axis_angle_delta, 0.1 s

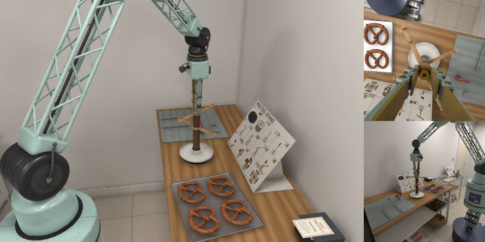R 552 -566 293, 0 0 -100, 100 7 0, 31. Base. Camera -647 -336 862, 88 -11 -47, -14 -99 -2

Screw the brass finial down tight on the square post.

position: 0.0 -0.2 0.0; rotation: 0.00 0.00 -1.00 20.0; gripper: 2.7
base: 0.0 0.0 0.0
